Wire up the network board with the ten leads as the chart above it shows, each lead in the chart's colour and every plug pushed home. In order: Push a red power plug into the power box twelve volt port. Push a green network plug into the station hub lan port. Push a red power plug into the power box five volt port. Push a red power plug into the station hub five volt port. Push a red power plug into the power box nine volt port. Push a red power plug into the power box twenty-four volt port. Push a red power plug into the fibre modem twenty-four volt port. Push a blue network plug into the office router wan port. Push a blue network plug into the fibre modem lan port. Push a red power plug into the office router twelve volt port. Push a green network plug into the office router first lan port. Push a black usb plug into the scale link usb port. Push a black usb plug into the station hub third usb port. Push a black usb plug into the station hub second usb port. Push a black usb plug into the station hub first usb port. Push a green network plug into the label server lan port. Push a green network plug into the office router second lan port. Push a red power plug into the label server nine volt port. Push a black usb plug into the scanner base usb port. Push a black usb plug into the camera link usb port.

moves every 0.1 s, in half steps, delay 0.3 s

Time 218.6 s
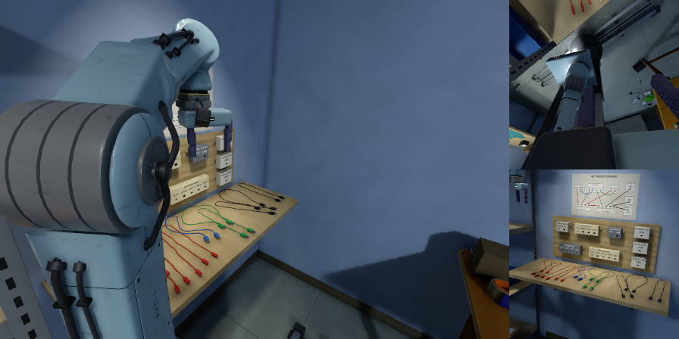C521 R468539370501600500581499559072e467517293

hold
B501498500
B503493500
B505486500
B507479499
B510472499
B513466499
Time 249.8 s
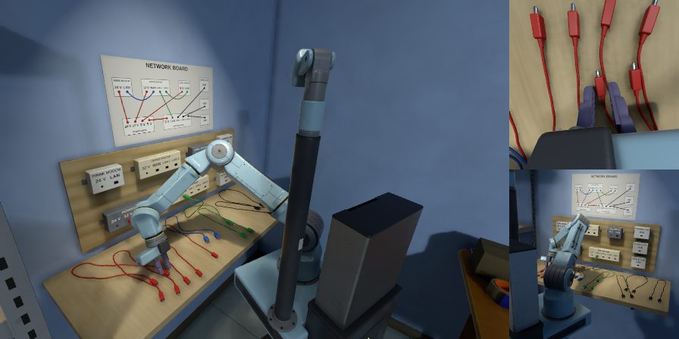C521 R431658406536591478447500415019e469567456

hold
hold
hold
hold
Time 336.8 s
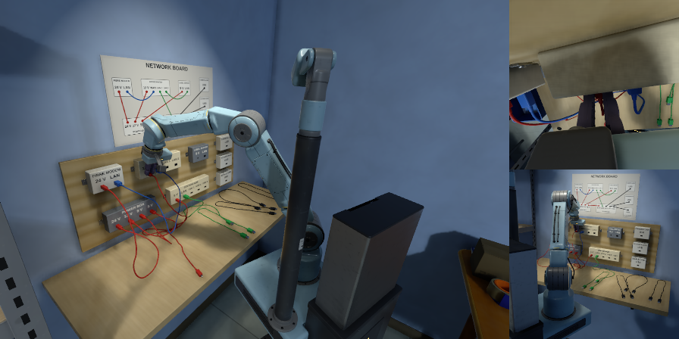C521 R398590458467593517555504584011e494534428

R502500501
hold
hold
R502500501500500500510
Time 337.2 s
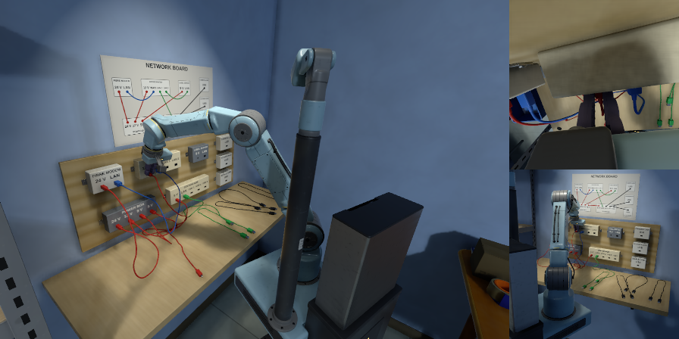C521 R398590458465592518554504584011e495533427

R502500501500500500508
hold
hold
hold
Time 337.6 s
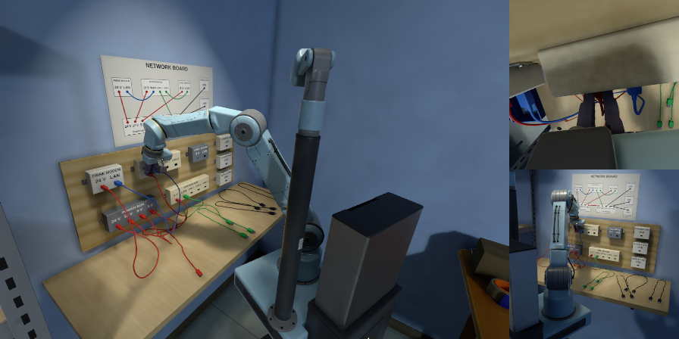C521 R398590458465592518554504584018e495533427

R500500500
R501496498
R506490494
R516484489500498500500
R543478479500488500500
R568478472500476500500
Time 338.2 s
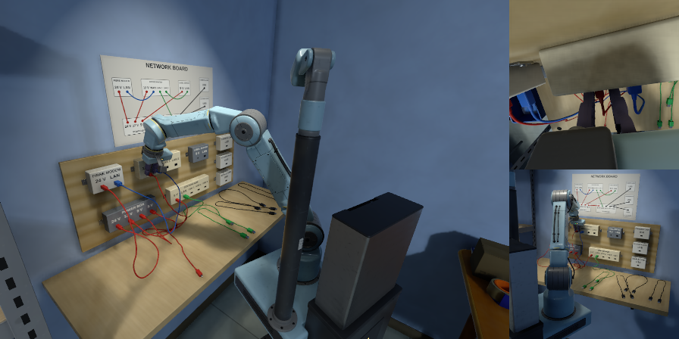C521 R399589457465592518554504584019e496532427

R582488477502458501500
R580508489502440501504
R571522501500436500500
R565526507500440500500
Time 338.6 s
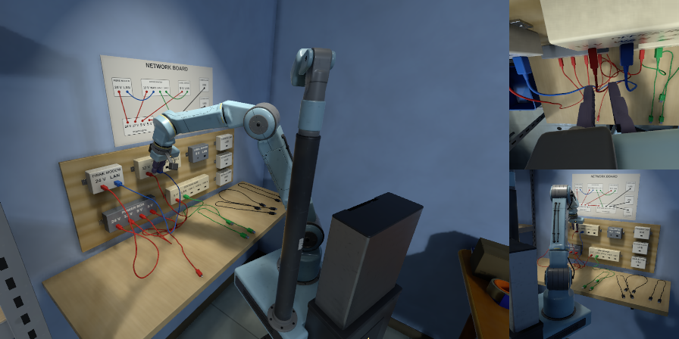C521 R412585452462592512537504593019e510525427

R562530510500440500500
R558532515501442503500
R555536518501442503500
R556538523500440500500
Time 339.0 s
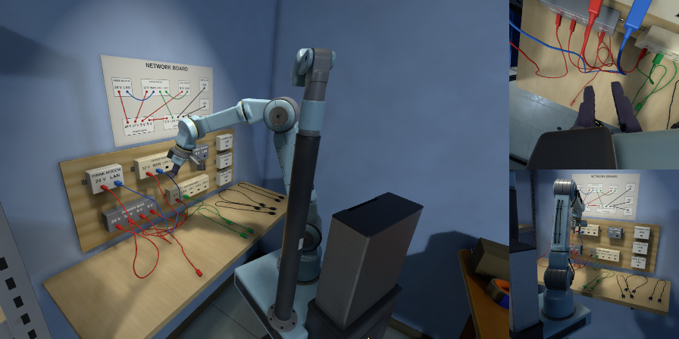C521 R427591453460592493491503600023e522521431

R555538525500440500500
R554542527502438501500
R556546529502436501500
R556550534499434502500e482512534
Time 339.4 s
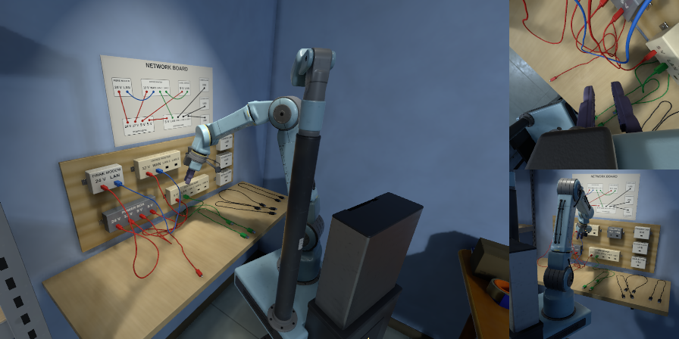C521 R439599458466591477449503586023e525521436

R556552535499432502500
R553554537500432500500
R552554539500432500500
R551554538499432502500
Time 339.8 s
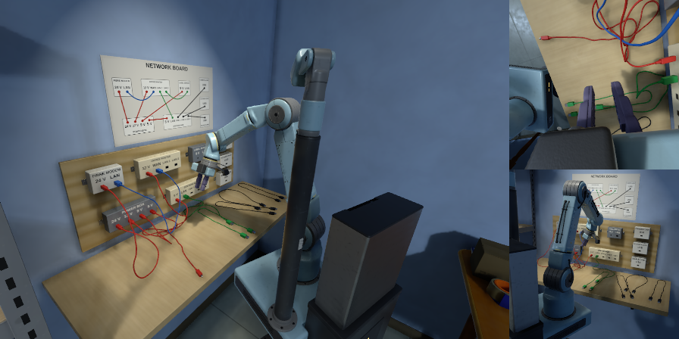C521 R452610465481591463414502550023e521523444

R550556540499432502500
R547558541499432502500
R546558540500434500500e494530563
R540556537500440500500e508532577
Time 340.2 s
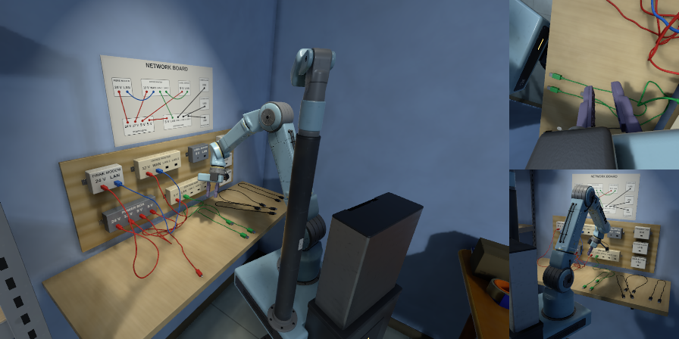C521 R463622474501591458400501500023e517528455

R534550532500448500500e522536585
R529548527500450500500e531542590
R527552528500450500500e532554593
R525556527500454500500e527560589
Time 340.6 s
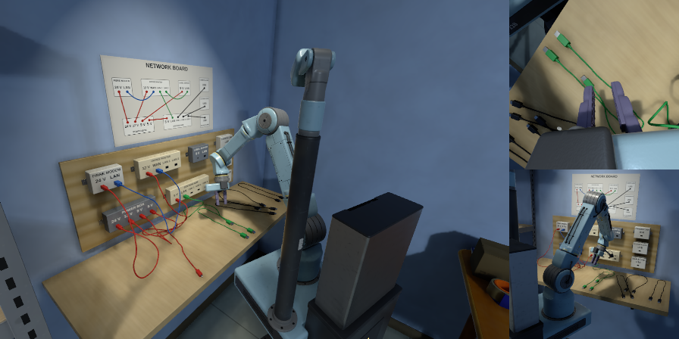C521 R472635482519591462410501456023e518535471

R517550518500466500500e516552566
R509540511500478500500e505538542
R503526505500488500500e501524523
R501512503e503514516
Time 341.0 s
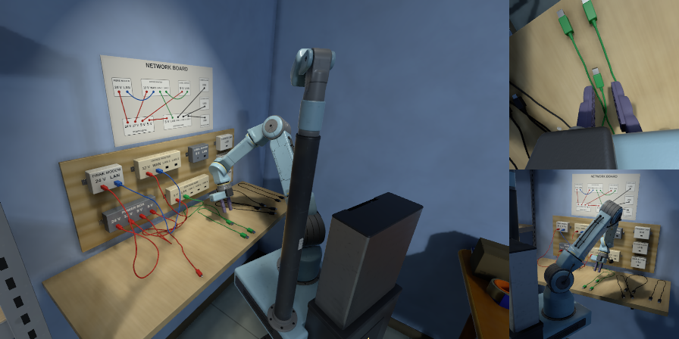C521 R477646487530591470430500429023e524547490

R502504501
hold
hold
hold
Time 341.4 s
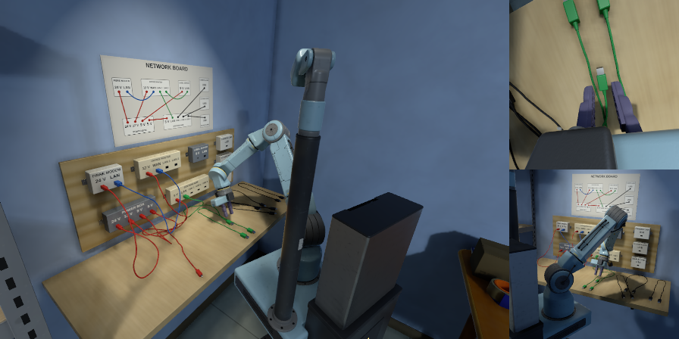C521 R478650488532591472433500425023e524551494

R498504499
R497510501
R497522501500502500500
R497532501
R499532502500502500500
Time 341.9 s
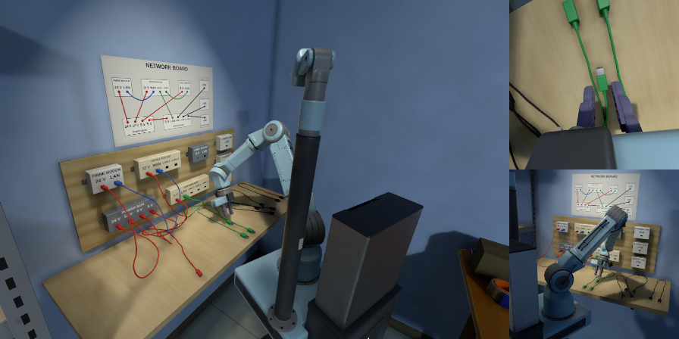C521 R477651488532591472433500425023e524552494

R499526502
R500516500
R500508500500500500477
hold
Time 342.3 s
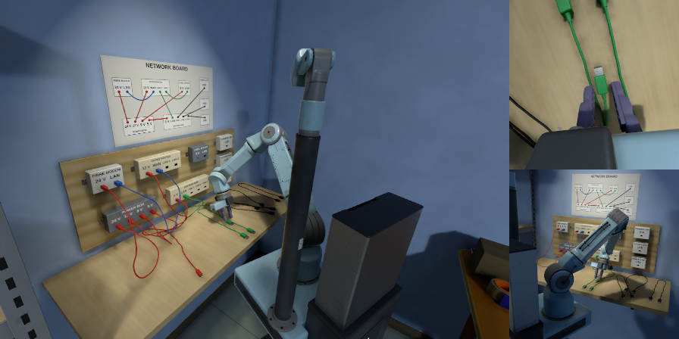C521 R477657488531591471432500426023e522556497

hold
hold
hold
hold
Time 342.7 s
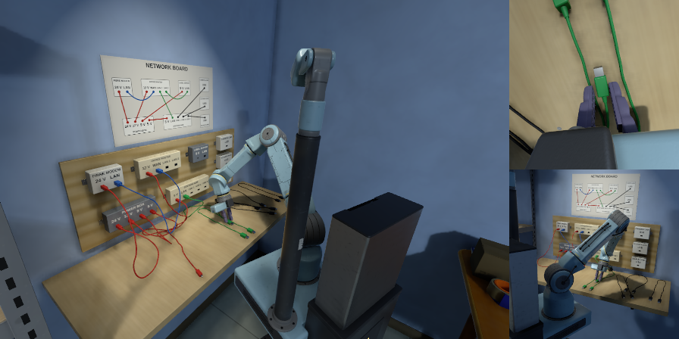C521 R477658488531591471432500426016e521556497

hold
hold
R498490499500502500500
R499476497500508500500
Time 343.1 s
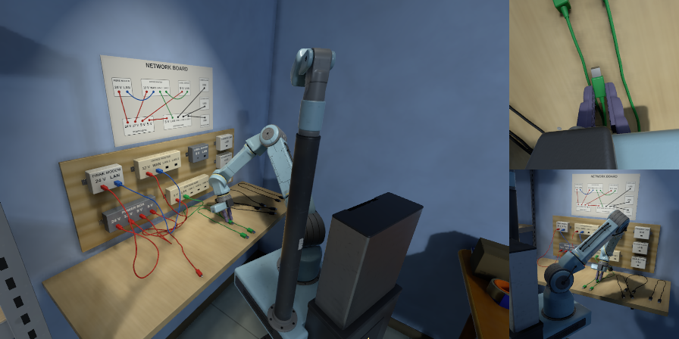C521 R477658488531591471432500426015e521556497

R494456492500526500500
R490440486500544500500
R484432480500558500500
R477430473498566499500
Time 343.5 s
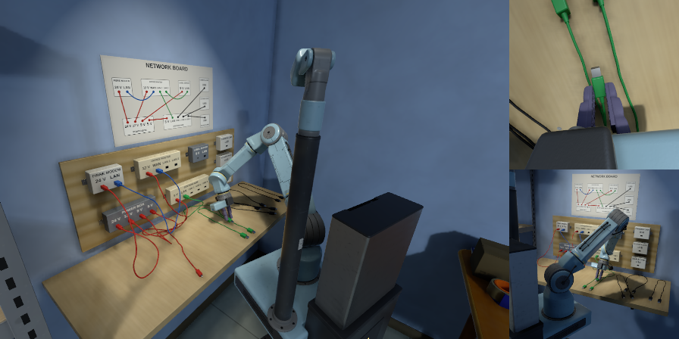C521 R476653487528591469426500433015e524553495

R473434472498570499500
R470438471498570499500
R468438468500570500500
R466440470500570500500
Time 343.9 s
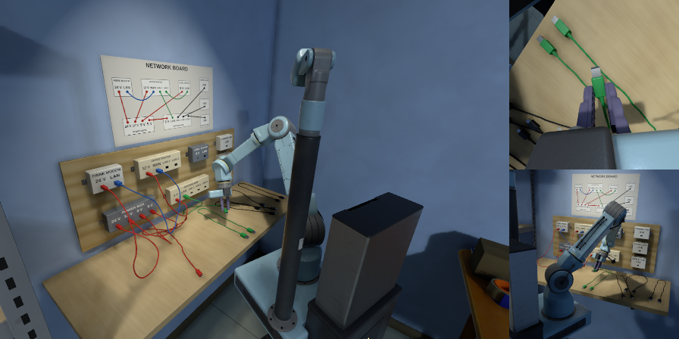C521 R472638482510590458403500476015e531543487

R462442468499570502500
R460442470499570502500
R459444472500570500500
R457446471498570499500
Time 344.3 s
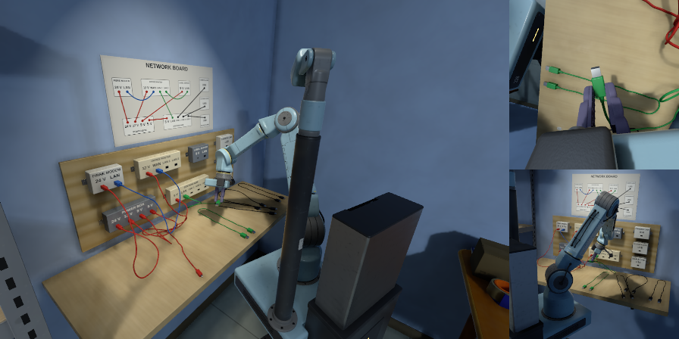C521 R464624475487590459405500530015e535532474

R454448474499568502500
R453448476499570502500
R451450477500568500500
R451456482500564500500
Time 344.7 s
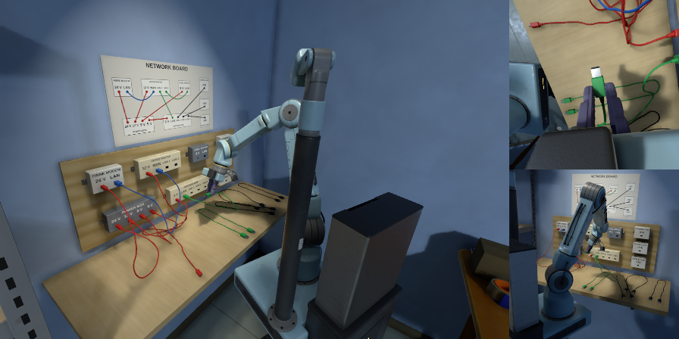C521 R454612469467590471433500574015e536524456

R454462485499560502500
R457466490499554502500
R458468492500550500500
R457472496500550500500
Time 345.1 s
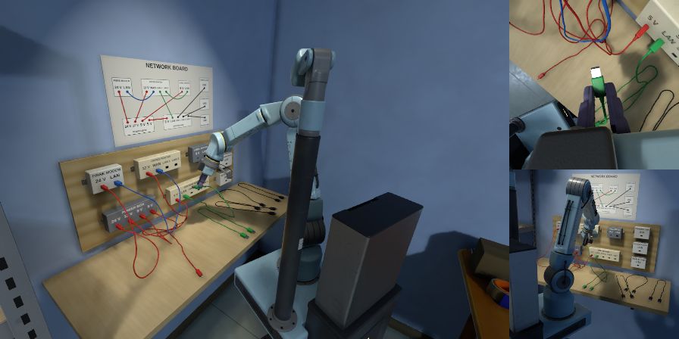C521 R444602465457589489477500597015e534520442

R456476498502550501500
R453478501500550500500
R449480508500552500500
R445482513500552500500
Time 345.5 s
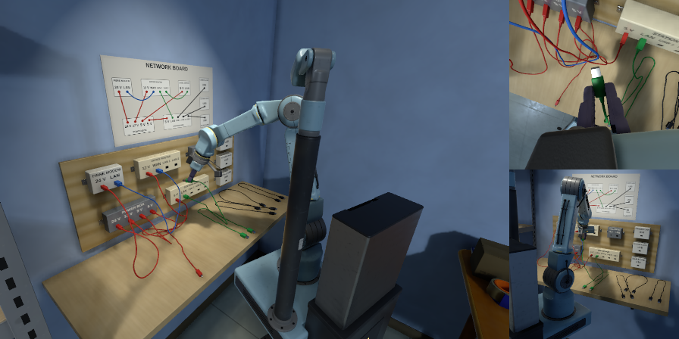C521 R434596464455589507514500599015e530520438

R444488517500542500500
R446494522500530500500
R454498523499518502500
R466500518
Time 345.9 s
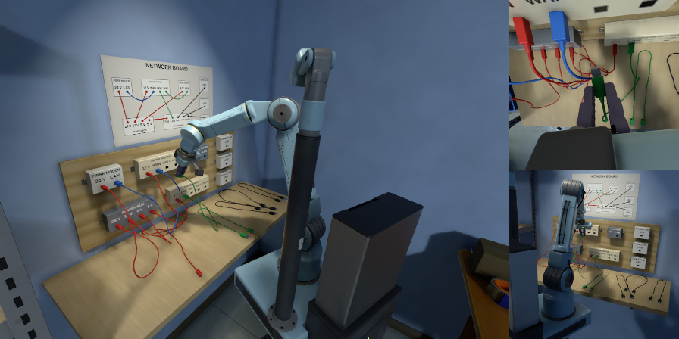C521 R422592466461589522549500587015e520523439

R482500511
R492500506
hold
R499500502
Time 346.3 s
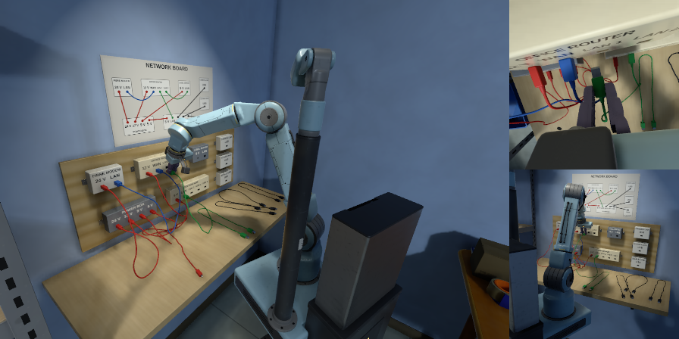C521 R415592470462589525556500583015e512526442

hold
R500500500
hold
hold
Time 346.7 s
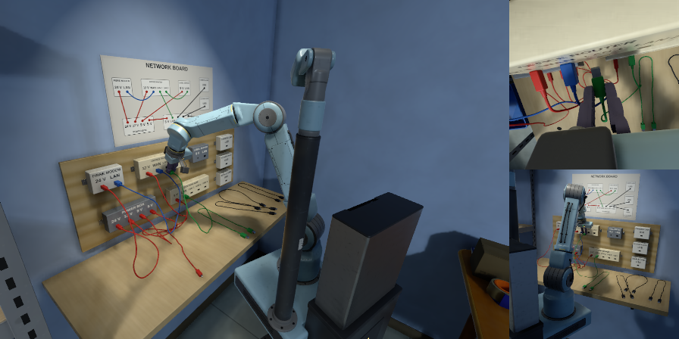C521 R414592470462589525555501583015e512526442

hold
R502500501
R503498505
R502494507501500498500
R502494507
R504496508
R503496509
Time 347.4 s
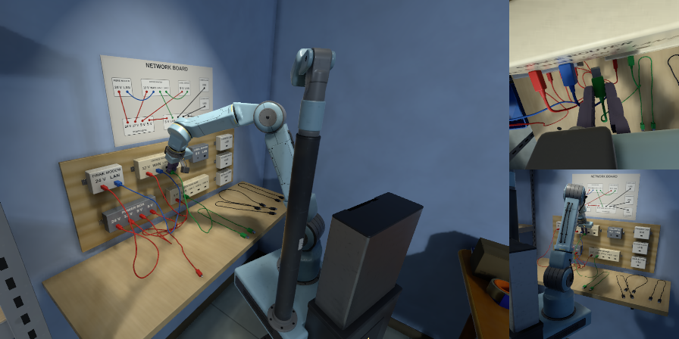C521 R415591471462589525555500583015e512526442

R501496509498500499500
R499496508
R497496508
R494498504
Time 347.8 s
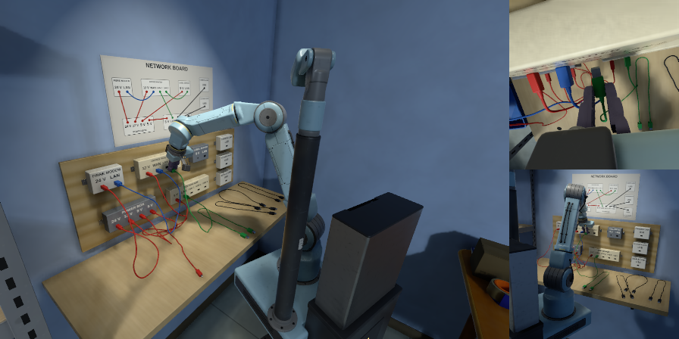C521 R415590473463590524555500583015e512526443

R492500506
R492500506
R492500506
R492500506
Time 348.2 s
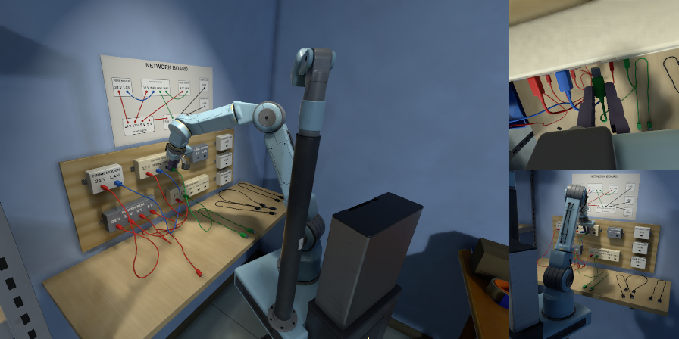C521 R414590474463590524555500583015e511527444

R491500508
R489500509
R487500508
R486500510
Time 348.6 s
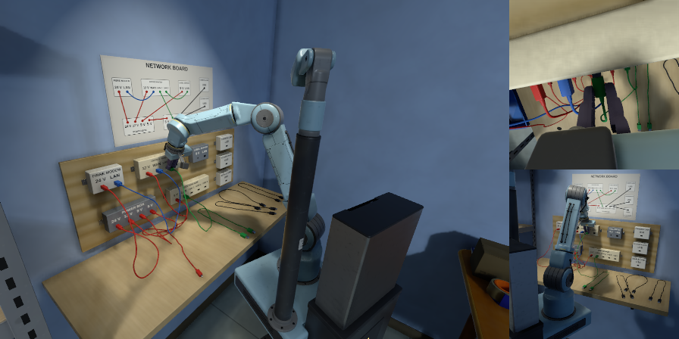C521 R413590475463590524555500583015e510528445

R484500511
R483500513
hold
R491502508
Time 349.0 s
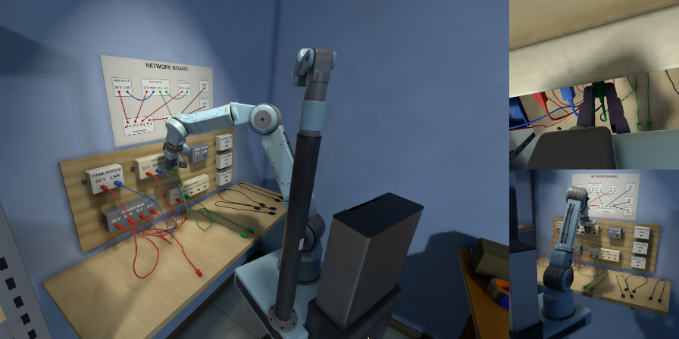C521 R411590476464590524556500583015e508529446

R496502505
R499502502
R502500501
hold
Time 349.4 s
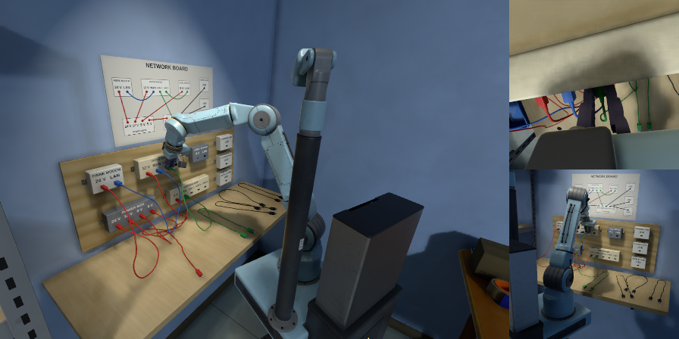C521 R411590476464590524556500583015e508529446

hold
R502500501500502500510
R502500501500502500508
hold
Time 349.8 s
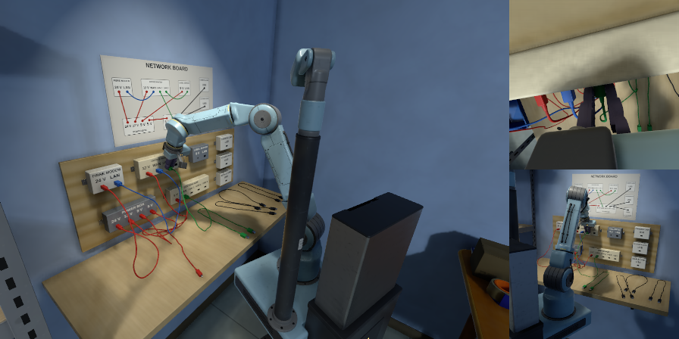C521 R411590476463590524555500583015e509529446

hold
R500500500
hold
R501496496
R509488492
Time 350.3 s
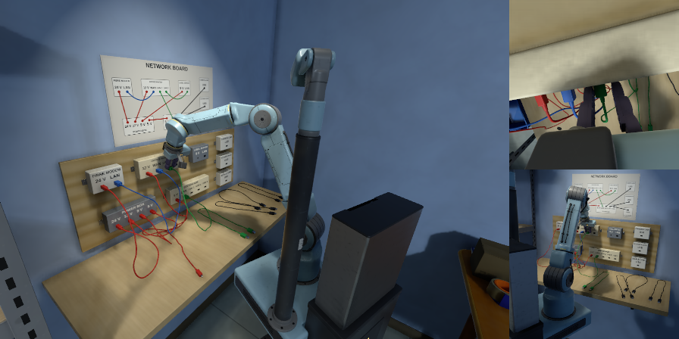C521 R411590476463590524556501583023e509529446

R528478484500504500500
R558468477500516500500
R579466478500532500500
R592474484501548498500
R596486496499560497503
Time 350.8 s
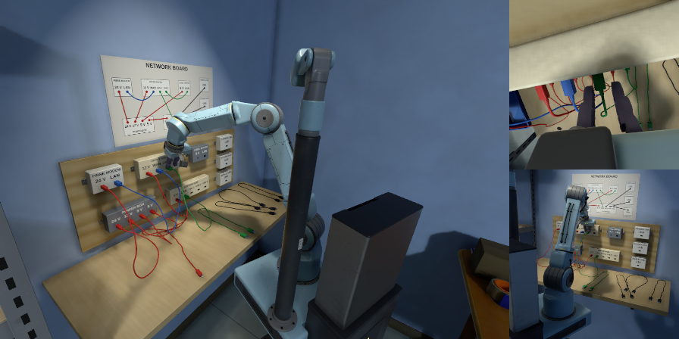C521 R415586474464590525558501581023e515525441

R596494504498564499503
R597500511500564500500
R598504516501564498500
R596508522499566497500
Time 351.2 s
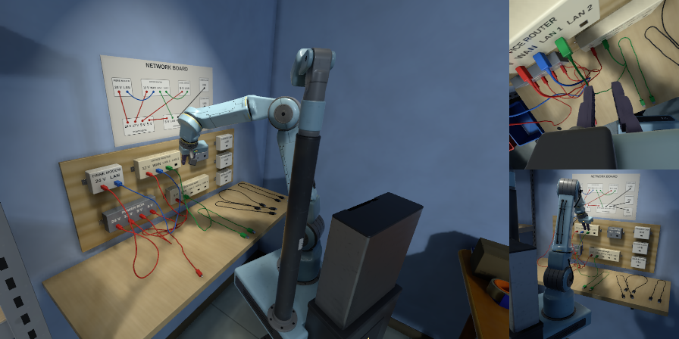C521 R435581471476590537584501554026e527520432

R595512525499566497500
R594516527499564497500
R591518530500564500500
R590520534500566500500
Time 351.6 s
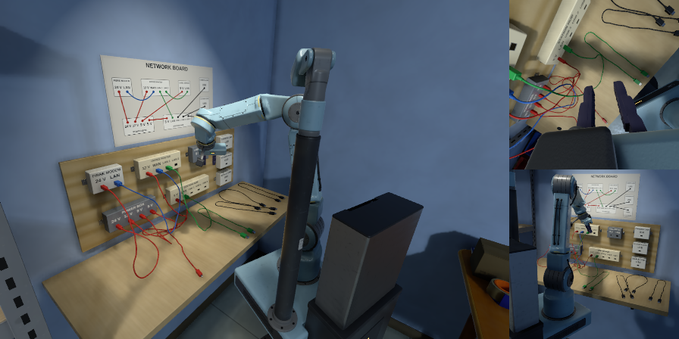C521 R457582475496590543600501508026e536518428

R587522535499566497500
R583524536499564497500
R580528537500562500500
R578530539500562500500
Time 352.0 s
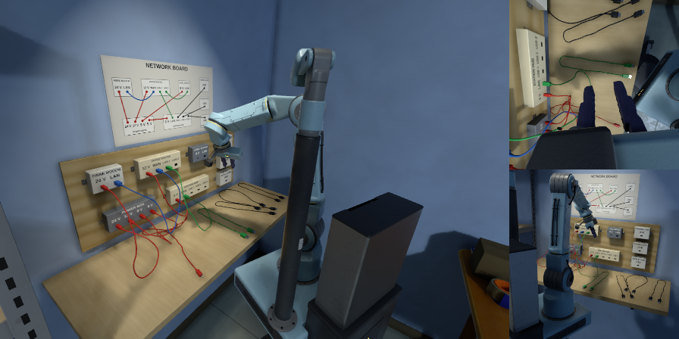C521 R477586482517590540591501459026e539518427

R575534540498564499500
R571538545498564499500
R567540546500562500500
R563544546500564500500
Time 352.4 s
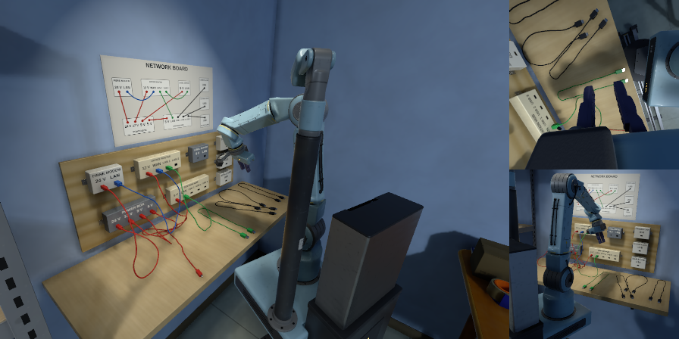C521 R495593491533590527562500421026e538518431

R558550547500564500500
R549554548500564500500
R540558549500564500500
R532564551500562500500
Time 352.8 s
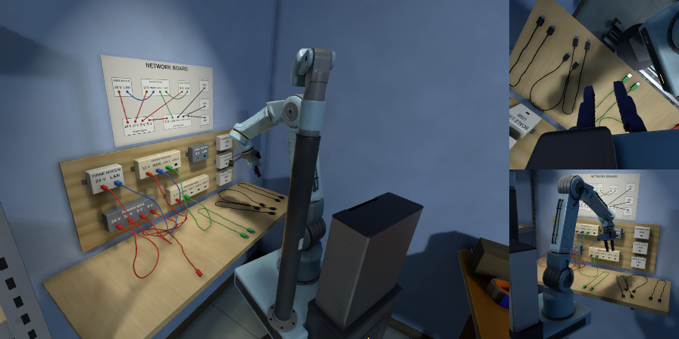C521 R509602501542590507517500402026e533520441

R521570549500560500500
R508582547500558500500
R493592546500546500500
R483596545502532501500
